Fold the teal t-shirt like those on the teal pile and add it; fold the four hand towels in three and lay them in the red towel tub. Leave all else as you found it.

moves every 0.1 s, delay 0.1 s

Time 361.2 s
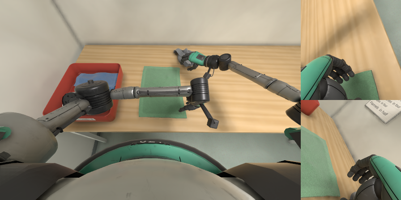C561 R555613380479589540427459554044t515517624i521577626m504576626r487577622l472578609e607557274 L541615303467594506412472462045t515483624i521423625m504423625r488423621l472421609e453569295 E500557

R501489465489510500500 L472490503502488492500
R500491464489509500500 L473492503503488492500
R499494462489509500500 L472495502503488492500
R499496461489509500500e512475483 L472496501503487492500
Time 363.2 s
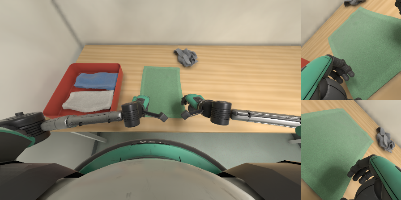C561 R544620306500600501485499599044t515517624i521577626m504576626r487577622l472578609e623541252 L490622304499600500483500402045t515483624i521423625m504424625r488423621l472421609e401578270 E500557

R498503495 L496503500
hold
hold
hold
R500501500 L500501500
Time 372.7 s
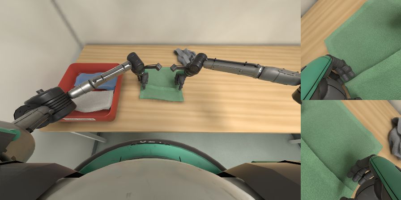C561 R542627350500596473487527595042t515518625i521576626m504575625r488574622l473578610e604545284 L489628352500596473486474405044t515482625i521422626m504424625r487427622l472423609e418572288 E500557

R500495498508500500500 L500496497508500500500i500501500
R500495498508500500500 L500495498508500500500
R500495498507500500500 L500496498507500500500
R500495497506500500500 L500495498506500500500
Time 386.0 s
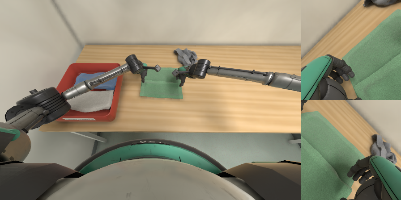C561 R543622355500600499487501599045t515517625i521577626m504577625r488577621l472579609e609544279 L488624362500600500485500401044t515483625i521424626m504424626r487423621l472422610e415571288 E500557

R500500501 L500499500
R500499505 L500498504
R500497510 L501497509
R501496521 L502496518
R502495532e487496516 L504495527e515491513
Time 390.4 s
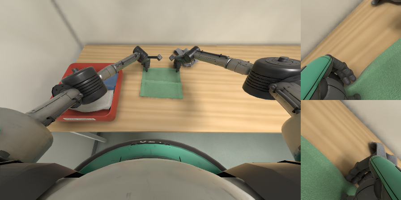C561 R545632394500600500487500599025t515526625i521565626m504567625r488569621l472570609e581552298 L492634395500600500485500401024t515474625i521435626m504435626r487433621l472429610e448561300 E500557

R501501497t500505500i500493500m500495500r500496500l500495500 L499501496t500494500i500507500m500506500r500505500l500505500
R501500497t500505500i500493500m500495500r500496500l500495500 L499501496t500494500i500507500m500506500r500505500l500506500
R500501496t500506499i500493499m500495500r500496500l500494500 L499501497t500494499i500507499m500506499r500505500l501506500
R500501497t500506499i500493499m500495500r500496500l500494500 L499501498t500494499i500507499m500506499r500505500l501506500
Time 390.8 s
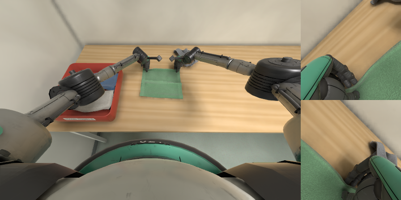C561 R546632392500600500487500599011t515532625i521556626m504560625r488564621l472563609e583551297 L492634393500600500485500401009t515468625i521445626m504443626r487440622l472437610e445563299 E500557

R501501497t500505500i500494500m500495500r500496500l500494500 L500501497t500494500i500507499m500506500r500505500l500506500
R501500497i500495500m500495500r500496500l500494500 L500501497i500507499m500505500r500505500l500506500
R501500496t500505500i500493499m500495500r500496500l500494500 L499501496t500494500i500508498m500506500r500505500l500506500
R500501496t500507499m500495500r500496500l500494500 L499501496t500498499i499504499m500507499r500505500l500506500
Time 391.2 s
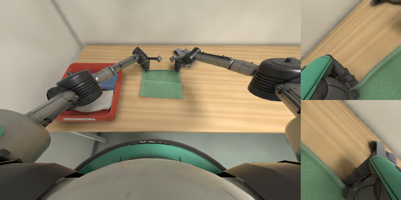C561 R546632391500600500487500599005t515534625i522553626m504555626r488559621l472557610e584551297 L492634392500600500485500401005t515466626i522447626m504447627r487445622l472443610e444564299 E500557

R500501497t500504499i499496499m500494499r500496500l500494500 L499502497t501490497i499507498m500504498r500507500l500507500
Rt500503499i499497499m500493499r500496500l501495500 L499502498t501485496i498510497m500505497r500506500
Rt500504499m500495499r500495500 Lt502481495i499511496
Rt500510497i499494498m500498498r500492500
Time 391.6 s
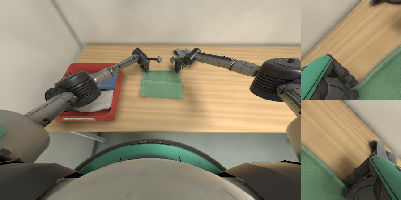C561 R546632390500600500487500599003t515534625i521553626m504551627r488554621l472549610e585551296 L492634391500600500485500401002t514466625i521448626m503448627r487452622l472451610e442564299 E500557

Rt501515496i499492497m500498498 Lm501505497
Rt501517494i499490496m500496497
Rt501517495 Lm501506497
hold
Rt501516495
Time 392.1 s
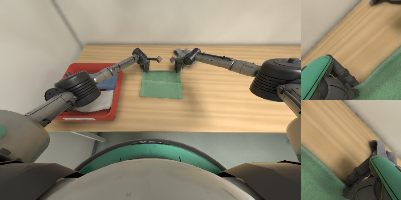C561 R546632390500600500487500599002t515536625i522553626m504553626r488547621l473549610e585551296 L492634391500600500485500401002t515465626i522448626m504448627r487452622l472451610e442564299 E500557

L500501500
R500498499 L500499499
R500495498 L500496498
R500491496 L499492496
R500488495 L499488495
R500486494 L500486494
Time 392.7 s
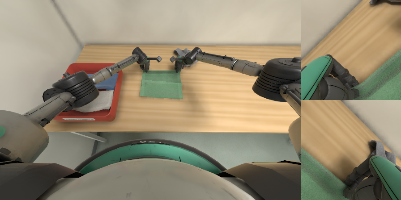C561 R546630389500600500487500599002t515536625i522553626m504553626r488547621l473549610e588549295 L492632389500600500485500401002t515465626i522448626m504448627r487453622l472451610e438564298 E500557

R500486495 L500486494
R500489496 L500489495
R500493497 L500493497
R500497498 L500496499
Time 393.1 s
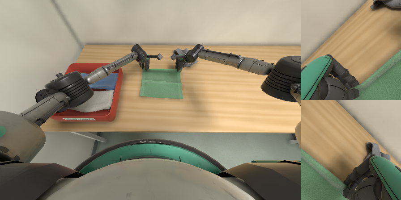C561 R546625387500600500487500599002t515536625i522553626m504553626r488547621l473549610e591547294 L492627387500600500485500401002t515465626i522448626m504448627r487453622l472451610e435564298 E500557

hold
hold
hold
R500496499501500500500 L500497499502500500500
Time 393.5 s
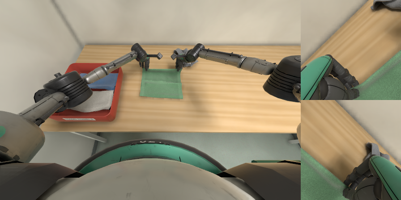C561 R546625387500600500487500599002t515536625i522553626m504553626r488547621l473549610e591547294 L492626387500600500485500401002t515465626i522448626m504448627r487453622l472451610e435564298 E500557

R500493498502500500500e505494498 L500493498503500500500
R500488494505500500500 L499488494505500500500
R499484489507499500500 L499484489506500500500
R499483482507500500500 L498483483507500500500
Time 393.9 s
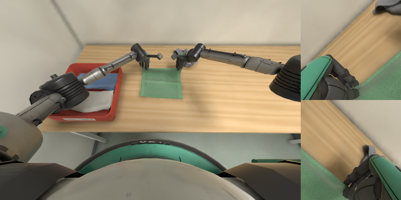C561 R546621385500600505487495599002t515536625i522553626m504553626r488547621l473549610e593546293 L492623386500600505486505401002t515465626i522448626m504448627r487453622l472451610e432565297 E500557

R499484477507500500500 L499484478508500500500e474503491
R498488473507500500500 L499488475507500500500
R498491472507500500500 L498490474507500500500
R498494471506500500500 L498494473506500500500
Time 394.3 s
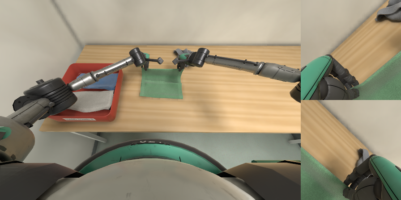C560 R545615376500599516487484598002t515536625i522553626m504553626r488547621l473549610e603545286 L491617377500599516486516402002t515465626i522448626m504448627r487453622l472451610e421567294 E500557

R498497471506500500500 L499496473506500500500
R498499470506500500500e514501483 L499499473505500500500
R498501470505499500500 L499501473505500500500
R498504471505499500500 L498504473506500501500e486506487
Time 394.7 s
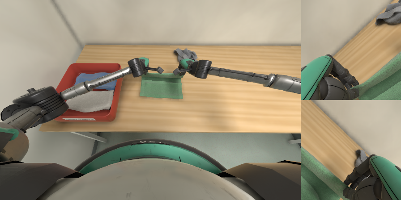C561 R544614364501597525487475596002t515536625i522553626m504553626r488547621l473549610e610545277 L491615366500597525486525404002t515465625i522448626m504447627r487453622l472451610e414570288 E500557

R498506471505500500500 L498506473506500501500
R499508471506500500500 L498509473506500500500
R499511472506500499500 L499511474506500500500
R498514473507500499500 L499514476507500500500
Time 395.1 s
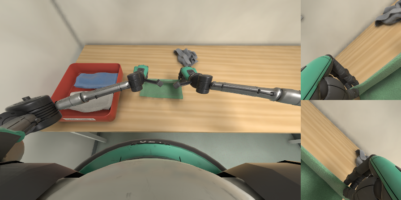C561 R544617351501594534487466593002t515537625i522554626m504553626r488547621l473549610e614548269 L490619354500594535486534407002t515465625i522448626m504447627r487453622l472451610e408574280 E500557

R498516476507500500500 L499516479507500500500
R499518481507499500500 L499518483507500500500
R500519486507500500500 L499518488507500500500e499507490
R500515492506500500500 L499515492506500500500
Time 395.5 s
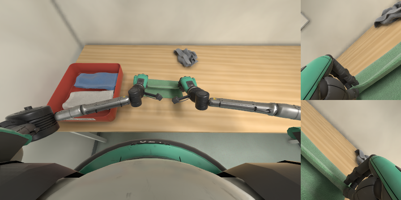C561 R543623344501591543486458590002t515537625i522554626m504554627r488547621l473549610e615552265 L490625347500590543486543411002t515465625i522448626m504447627r487453622l472451610e406578275 E500557

R499509497 L500510497
R499504499 L500505499501500500500
R500502500501500500500
hold
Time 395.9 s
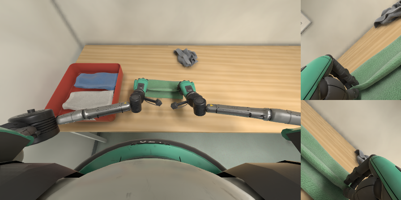C561 R543627342501588547486454588002t515537625i522554627m504554627r488547621l473549610e614555264 L489628346500588547486546413002t515465625i522448626m504447627r487453622l472451610e407579273 E500557

hold
R500499500497500500500t501514495i499489496m501495497 L500499501498500500500t501484495m500506497l500499500
R500499500494500500500t501505498i499498499m500502499r499508502l497508501 L500499501495500500500t501493497i499501499m500498498r499492501l497492501
R501497500491500500500t500488500i500518501m500515500r499520502l497522502 L500498500491500500500t500510499i499482502m500486499r498476502l497481502
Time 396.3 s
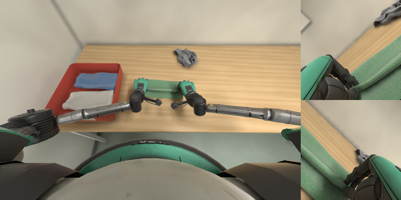C561 R543627342501590545486456589002t515537625i522554627m504554627r488547621l473549610e614555264 L489628346500589545486545412002t515465625i522448626m504447627r487452622l472451610e406579273 E500557

R501496500489500500500t500477500i499522500m500524500r500528501l499530500e502489506 L500497499489500500500t500522499i500474500m500477499r499470500l500469500
R500495500488500500500t500475500i499523499m500520499r500528500e501488507 L500495499488500500500t500523499i499473499r500475499l502478499
R499495500488500500500t500485500i499515498m500513499r501516498e500489507 L500495500488501500500t500515500i499483497m500486499r502487498l502487499
R499494501489500500500i500507499m500506499l502507499 L500493501489501500500m500492499r502494499l502493498
